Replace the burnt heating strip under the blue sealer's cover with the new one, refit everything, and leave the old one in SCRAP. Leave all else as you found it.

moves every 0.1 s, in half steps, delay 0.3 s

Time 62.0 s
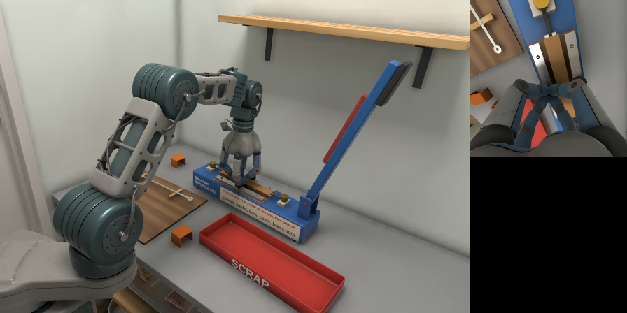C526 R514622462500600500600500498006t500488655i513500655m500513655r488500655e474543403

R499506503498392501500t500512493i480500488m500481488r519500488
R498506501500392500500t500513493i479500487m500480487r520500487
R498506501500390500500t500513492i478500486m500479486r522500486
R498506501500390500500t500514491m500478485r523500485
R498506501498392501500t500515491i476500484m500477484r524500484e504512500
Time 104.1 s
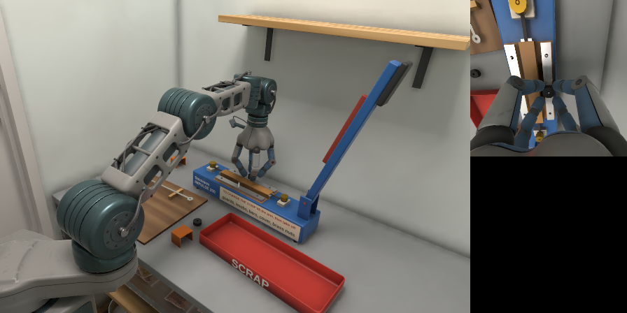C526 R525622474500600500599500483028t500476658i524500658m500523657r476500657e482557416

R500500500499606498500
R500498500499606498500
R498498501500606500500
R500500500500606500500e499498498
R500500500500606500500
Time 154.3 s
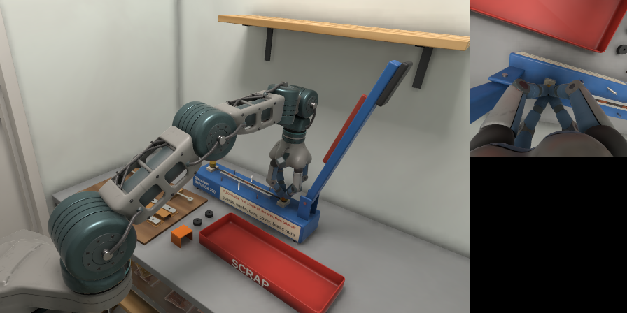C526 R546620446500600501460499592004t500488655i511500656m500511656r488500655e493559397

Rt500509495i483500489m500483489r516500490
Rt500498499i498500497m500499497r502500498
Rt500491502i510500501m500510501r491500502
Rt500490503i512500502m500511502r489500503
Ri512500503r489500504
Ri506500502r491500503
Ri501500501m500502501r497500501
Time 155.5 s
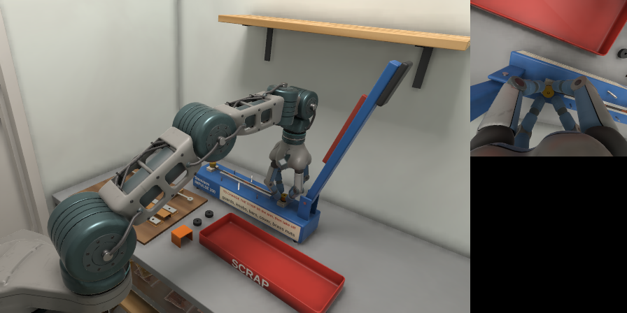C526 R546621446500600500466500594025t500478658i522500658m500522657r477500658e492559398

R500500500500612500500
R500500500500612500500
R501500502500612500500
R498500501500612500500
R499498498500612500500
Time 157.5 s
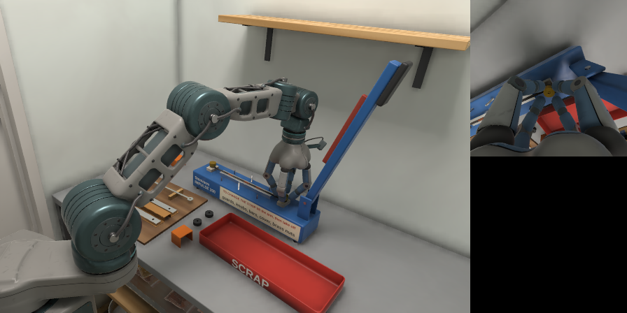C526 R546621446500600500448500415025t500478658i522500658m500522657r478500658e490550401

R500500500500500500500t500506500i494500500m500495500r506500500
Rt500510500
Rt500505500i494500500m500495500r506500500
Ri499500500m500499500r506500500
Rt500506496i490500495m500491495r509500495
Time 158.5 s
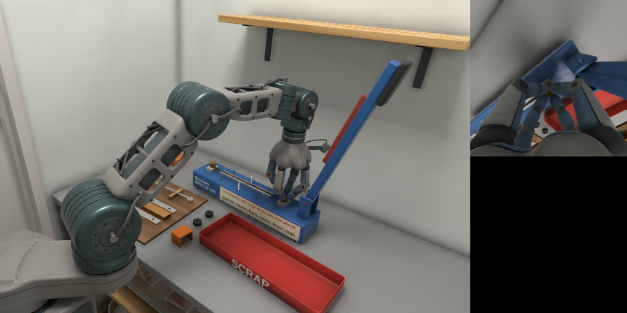C526 R546621446500600500444500417006t500488655i514500656m500513655r487500656e489550402

R498504501500412500500i493500497m500495498r507500497
R498504501500392500500t500504498i493500496m500494497r508500496
R498504501498388501500t500504498i492500496m500493497r509500496e504512495
R500504500498386501500t500505498i491500495m500491496r510500495
R500504500500386500500t500506497i490500494m500490495r511500494
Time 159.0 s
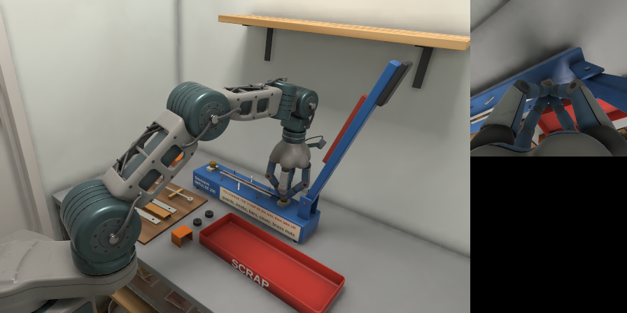C526 R546620446500600501483501401004t500489655i512500655m500512655r489500655e490550401

R500504500500386500500i488500494m500489494
R500504500500386500500t500507496i487500493m500488493r513500493e506514494
R500504500500388500500t500501499i496500498m500496498r504500498
R500506500501388502500t500508496i486500492m500486492r515500492
R501506502498388501500t500514491i476500484m500477485r524500484
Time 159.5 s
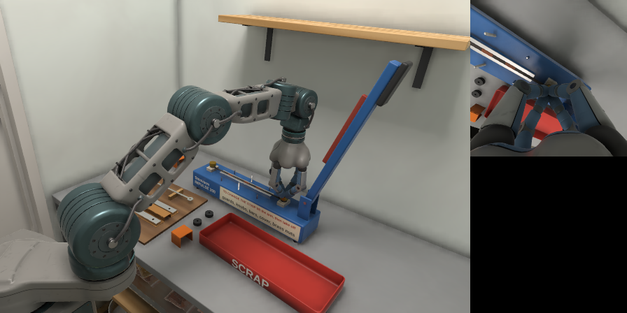C526 R546620446500600500577500436003t500489655i511500655m500512655r489500655e491553400

R501506502498386501500
R501506502500386500500e504514495
R501506502500386500500
R501506502500388500500
R501506502500388500500
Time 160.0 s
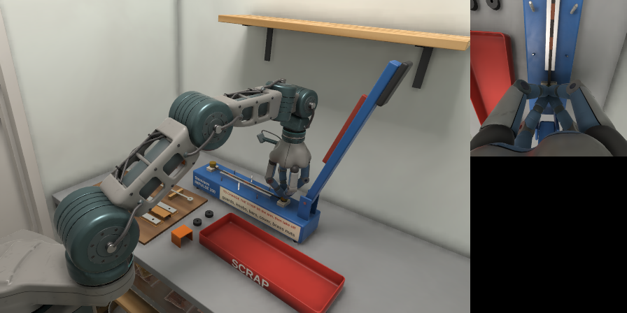C526 R546620446500600500594500533003t500489655i511500655m500511655r489500655e491555399

R499506503500386500500e505514497
R499506503500386500500
R499506503500386500500
R499506503498394501500
R499506503498432501500
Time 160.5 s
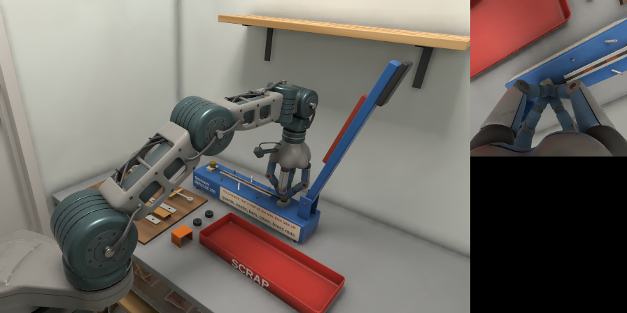C526 R546620445500600501519499598003t500489655i511500655m500511655r489500655e492558397

R498506501500474500500
hold
hold
Ri477500484
Rt500508495i484500490m500484490r516500490
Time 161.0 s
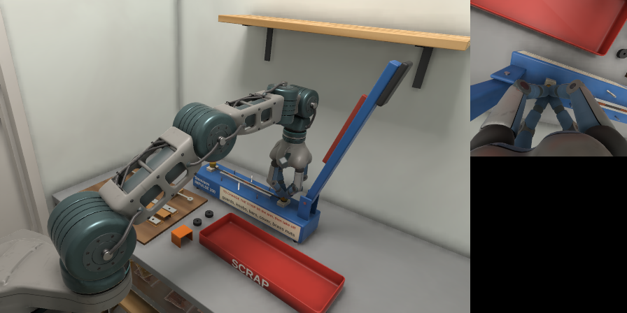C526 R546620445500600500459500591003t500489655i511500655m500511655r489500655e493559397

Rt500497500i499500498m500499498r501500498
Rt500490502i510500502m500509502r490500502
R499504503t500489503i511500503m500511503r488500503
Ri511500503r487500504
Ri505500501r489500503
Rr497500501
R499498498500508500500r501500500
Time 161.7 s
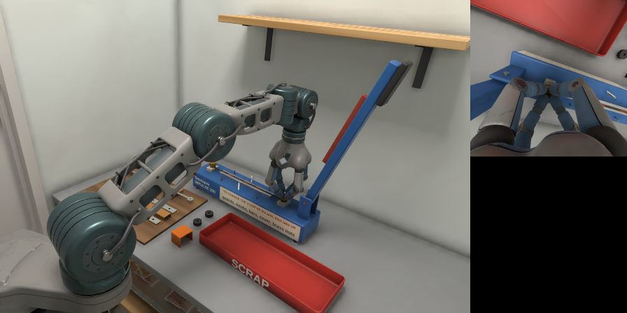C526 R546621446500600500459500591021t500480657i519500657m500519656r482500656e493559398

R500500500500546500500
R500500500500588500500
R500500500500608500500r501500500e499492503
R500500500500612500500
R500500500500610500500
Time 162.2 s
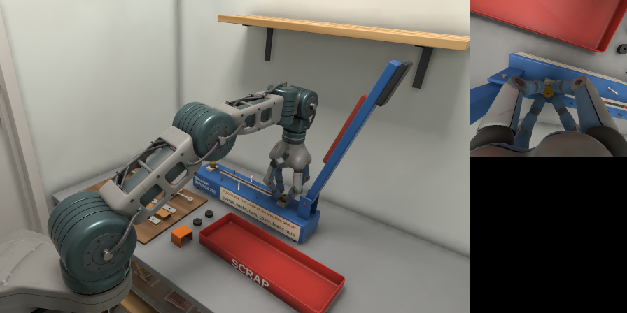C526 R546621446500600500481500598025t500478657i522500657m500522657r477500658e492558398

R500498500500610500500e499492503
R500500500500612500500
R500500500500612500500
R500500500500612500500e499496503
R498500501500612500500
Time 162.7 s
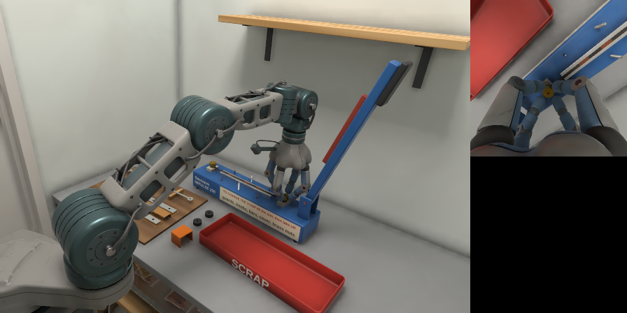C526 R546621446500600500575500566025t500478657i522500657m500522657r478500658e492556399

R501500497500612500500
R500500500500610500500
R499500503500610500500
R500500500500612500500e500496500
R499500498500612500500
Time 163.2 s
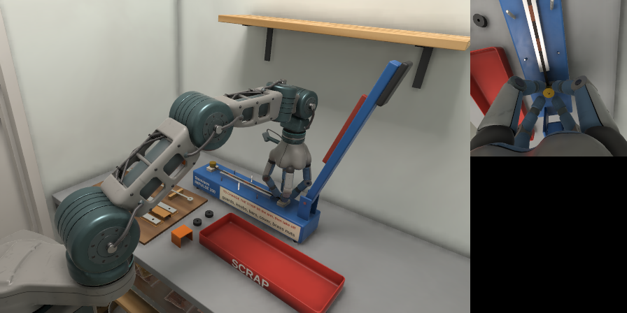C526 R546621446500600500595500469025t500478657i522500657m500522657r478500658e491553400

R501500497500612500500
R501500502500612500500
R499498503500610500500
R500500500500610500500e497496502
R500500500500604500500
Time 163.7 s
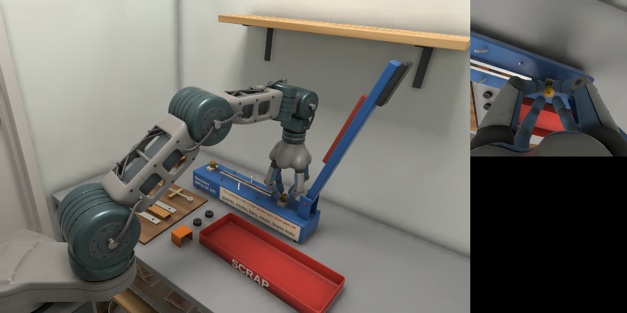C526 R546621446500600500521500402025t500478657i522500657m500522657r478500658e490551401

R500500500500566500500
R498498501500524500500
hold
hold
Rt500506500i495500500m500494500r506500500
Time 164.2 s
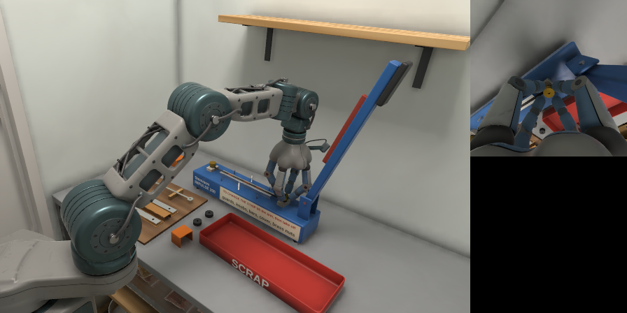C526 R546621446500600500444500417025t500478657i522500657m500522657r478500658e490550401

Rt500510500i490500500m500490500
Rt500505500m500495500r506500500
Rt500500499i501500500m500500499r506500500
Rt500505497i494500496m500492496r506500497
Rt500507497i491500495m500489495r508500495
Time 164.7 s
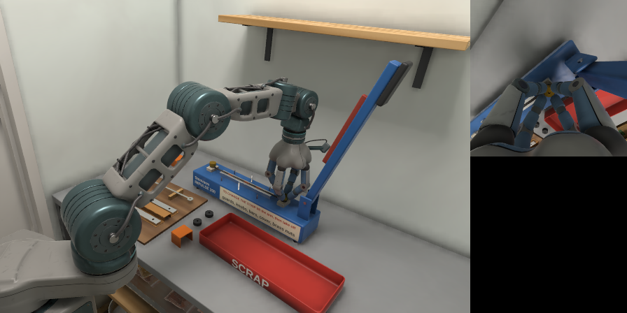C526 R546621446500600500444500417015t500484658i518500658m500518659r483500658e490550401

Ri490500496m500491497
Rm500493497
R500506500500492500500t500503499i495500498m500495498r505500498
R500506500500454500500t500504499i494500497m500493497
R500506500500412500500t500504498i493500496m500492496r507500497
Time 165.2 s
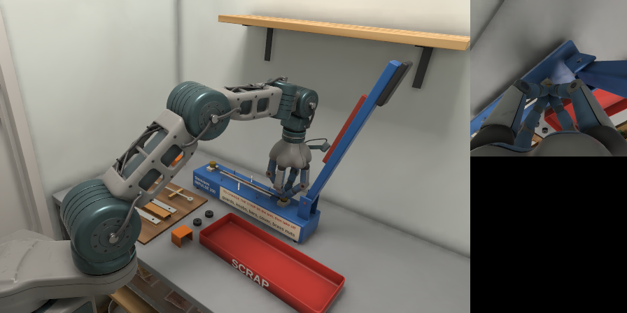C526 R546620446500600500444500417004t500488656i513500655m500512655r488500655e490550401

R500506500500392500500t500505498i491500496r508500496
R500506500500388500500t500506497i490500495m500490495r509500495e507514492
R501506502498386501500i489500494m500489494r510500494
R501506502498386501500t500507496i488500493m500488493r511500494
R501506502500386500500t500508496i487500493m500487493r512500493
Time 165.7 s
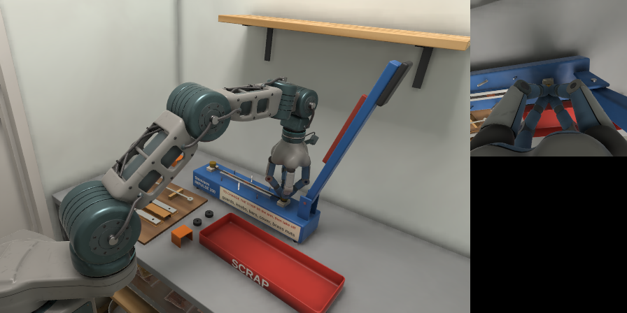C526 R546620446500600501514501401004t500489656i512500656m500512656r489500655e490551400

R501506502500386500500t500509495i486500492m500486492r513500492
R501506502500386500500t500510495i485500491m500484491r514500491e504512495
R501506502500388500500t500510494i484500490m500483490r515500490
R501506502500386500500t500511494i483500490r516500490
R499506503500386500500t500512493i482500488m500481488r517500489e505512497
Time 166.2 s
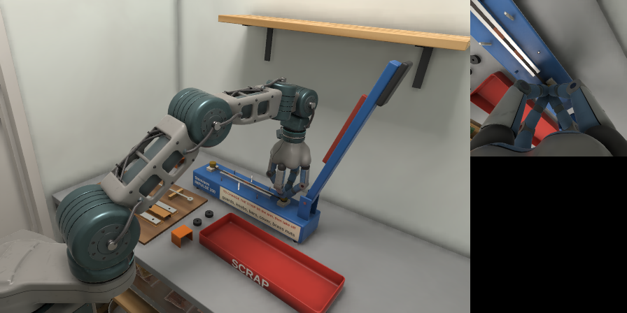C526 R546620445500600500593500462004t500489656i512500655m500512656r489500655e491554399

R499506503500386500500i481500488m500480488r518500489
R499506503500386500500t500513492i480500487m500479486r519500487
R499506503498388501500t500514492i478500486m500478486r520500487
R499506503498388501500t500515491i477500485m500477485r521500486e503514501
R498506501500386500500i476500484m500476484r523500485
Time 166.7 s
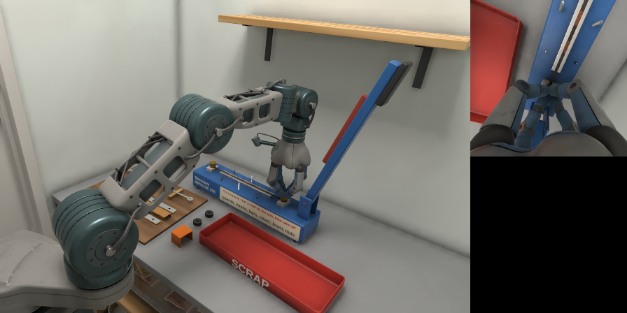C526 R546620445500600501580499561004t500489655i512500655m500512656r489500655e491556398

R498506501500386500500
R498506501498386501500
R498506501498394501500
R498506501500432500500
R498506501500474500500
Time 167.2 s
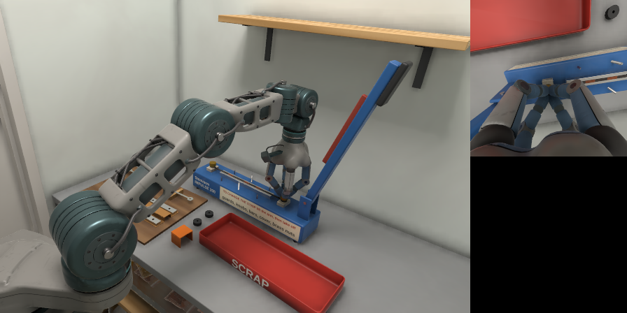C526 R546620446500600500488500599004t500489655i512500655m500511656r489500655e492558398

hold
hold
hold
Rt500510494i484500489m500483489r515500490
Rt500498499i498500498m500498498r501500498
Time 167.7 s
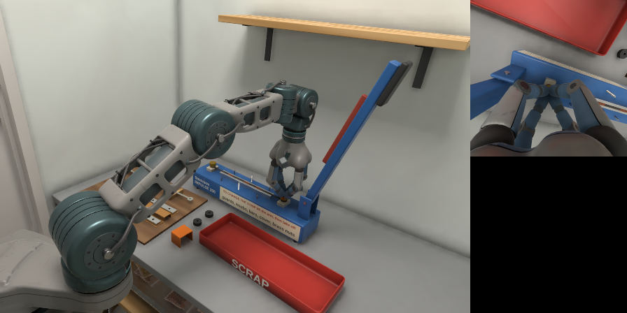C526 R546620446500600500460500591004t500489655i512500655m500511655r489500655e492558398

Rt500490502i509500502m500509502r490500502
Rt500489503i511500503m500511503r489500503
Rt500491503i512500503m500513503
Ri506500502r494500502
Rt500499500i501500500m500502500r498500500
Rm500499500
Rt500501500
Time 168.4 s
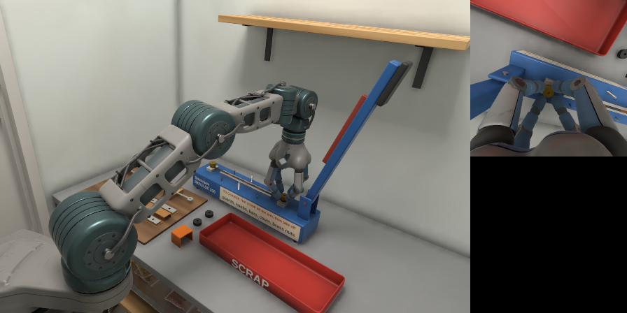C526 R546621446500600500459500591027t500478658i523500658m500523658r478500658e492558398

R500500500500508500500
R500500500500546500500m500499500
R500500500500586500500
R500500500500606500500
R500500500500610500500e498494501
R500500500500610500500
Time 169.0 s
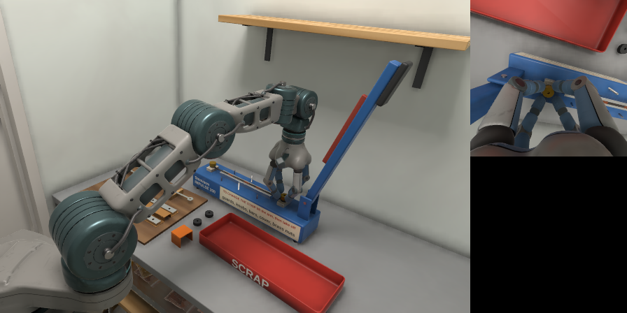C526 R546621446500600500482500598025t500478658i523500657m500522658r478500657e492557398

R500498500500610500500
R500498500500610500500
R500500500500610500500e500498500
R500502500500608500500
R502500499500608500500
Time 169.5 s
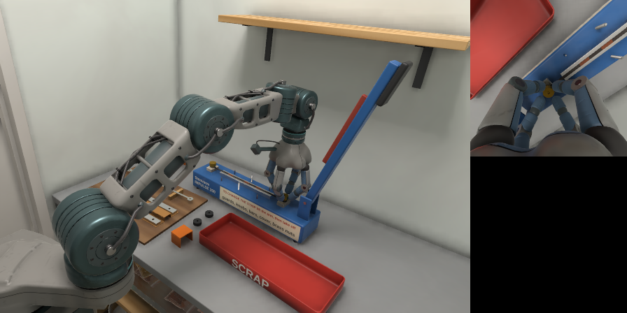C526 R546621446500600500574500567025t500478658i523500657m500522658r478500657e491555399

R498500501500610500500
R500500500500610500500
R500500500500610500500
R500500500500610500500
R500500500500610500500e496494500
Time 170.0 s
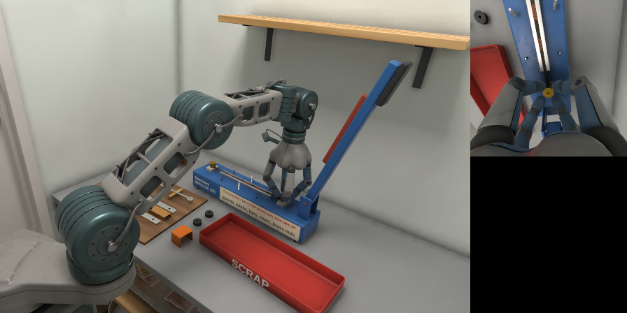C526 R546621446500600500596500472025t500478658i523500657m500522658r478500657e491553400

R500498500500602500500
R500500500500564500500
R498500501500524500500
hold
hold
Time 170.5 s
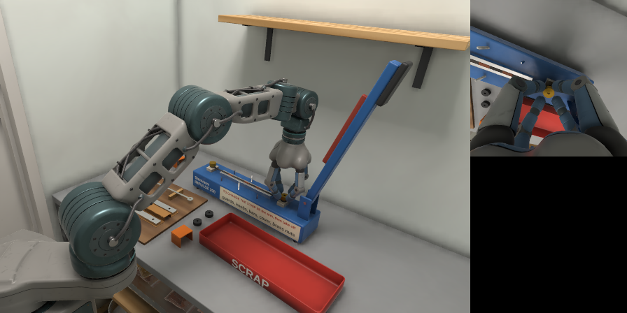C526 R546621446499600500532500405025t500478658i523500657m500522658r478500657e490551401

R502500499t500506500i494500500m500495500r505500500
Ri489500500r510500500
Rt500506499i495500500m500494500r507500500
Rt500503499i499500499m500497499r501500499
Rt500506497i492500495m500491495r507500495
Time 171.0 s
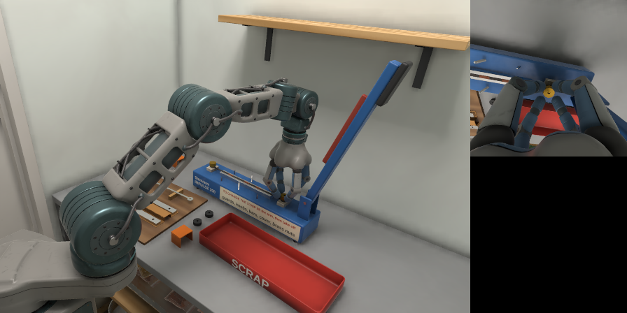C526 R546621446499600500528500404020t500481658i520500658m500520658r480500657e490551401

Ri491500495
Ri493500496r506500497
Rt500504498i496500498m500495498
R500504500500492500500i497500499m500496499r503500499
R500504500500454500500t500504498i496500498m500495498r503500498
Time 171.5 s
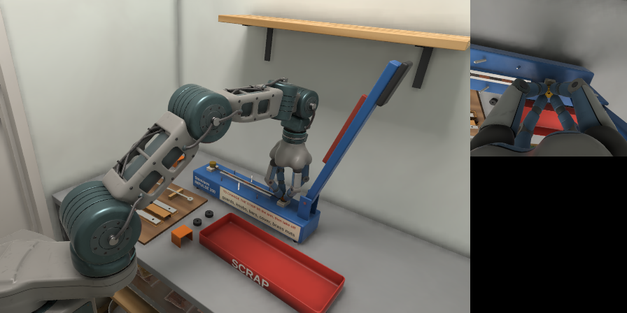C526 R546620446500600500528500404009t500486657i513500655m500514655r486500655e490551401

R500504500500414500500i495500498m500494497r504500498
R500504500500394500500t500505498i494500497m500494497r505500497e505512493
R498504501500388500500i493500496m500493496r506500497
R500504500500388500500t500505497i492500495m500492495r508500496
R500504500500388500500t500506497i491500495m500491495
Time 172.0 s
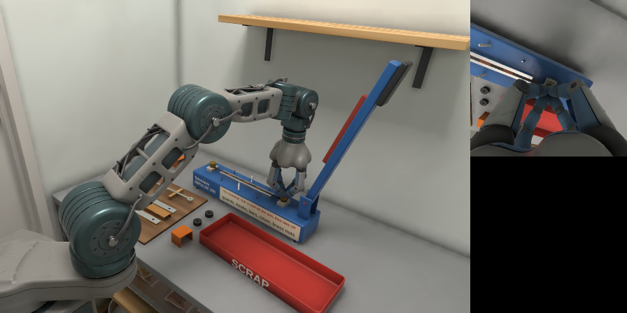C526 R546620446500600500565500424005t500488655i512500654m500512655r488500654e490552400

R500504500500388500500i490500495m500490495r510500495
R500504500500388500500t500507496i489500494m500489494r511500494e507514496
R500504500498390501500t500508496i488500493m500487493r512500493
R500504500500390500500i486500492m500486492r513500492
R498504501500388500500t500509495r514500492
